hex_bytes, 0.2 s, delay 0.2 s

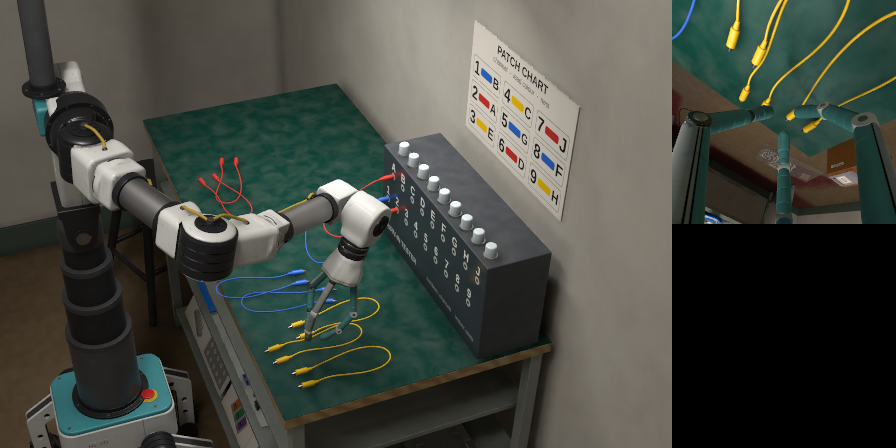R -48 1412 1541, -37 91 -17, 51 5 -86, 28, tips 0 -21 200, 18 10 199, -18 10 199. Base. Camera 1489, 0 59 81, 100 0 0

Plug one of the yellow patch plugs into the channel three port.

7F682E847800800800D5C800800800800800800800800800800800800
